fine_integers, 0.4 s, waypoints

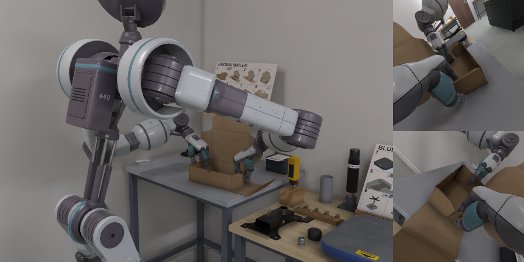R 689 7 37, 14 3 -99, -20 98 0, 0, tips 20 51 152, 27 68 154, 5 67 154. L 639 243 51, 5 -13 -99, -13 98 -14, 19, tips 21 -31 153, 23 -87 155, 9 -54 86. Base. Camera -731 -1121 637, 69 70 -21, 71 -70 0
68915,659,3657,-2984,29838,223,0,2018,5062,15226,2666,6818,15391,519,6713,15363,63884,24301,5140,-2000,30915,-2114,1911,2137,-3081,15325,2253,-8660,15497,893,-5406,8558,0,0,0

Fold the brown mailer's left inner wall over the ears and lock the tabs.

69166,747,3600,-3022,29904,189,25,2301,7830,14035,2858,4721,14500,592,6013,15063,63929,24615,4512,-2051,31345,-1285,1444,2144,-3695,15331,2201,-8790,15489,859,-5404,9364,6,1,0
